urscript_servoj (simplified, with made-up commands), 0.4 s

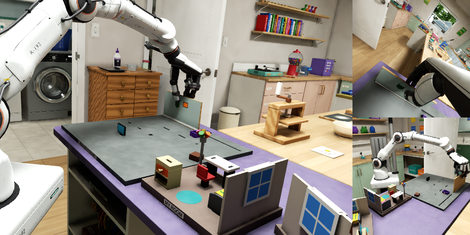R joints -60 40 63 -34 48 21, 494 686 128, 4 3 -100, 79 62 5, 21, tips 21 45 177, 33 88 178, 9 88 178, -14 57 94, -31 55 84. Torso joints 403. Base. Camera 459 -566 378, 1 97 -26, 100 1 10
servoj([-1.0503, 0.6960, 1.1054, -0.5966, 0.8345, 0.3719])
rq_move(215)
set_thumb([0.021, 0.045, 0.177])
set_index([0.033, 0.088, 0.178])
set_middle([0.009, 0.088, 0.178])
set_ring([-0.014, 0.057, 0.094])
set_little([-0.031, 0.055, 0.084])
set_torso([0.403])
set_base([0.000, 0.000, 0.0000])

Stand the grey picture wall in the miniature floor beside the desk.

servoj([-1.0499, 0.6945, 1.1073, -0.5967, 0.8333, 0.3731])
rq_move(234)
set_thumb([0.021, 0.051, 0.177])
set_index([0.034, 0.083, 0.178])
set_middle([0.009, 0.083, 0.178])
set_little([-0.030, 0.055, 0.085])
set_base([0.000, 0.000, 0.0001])
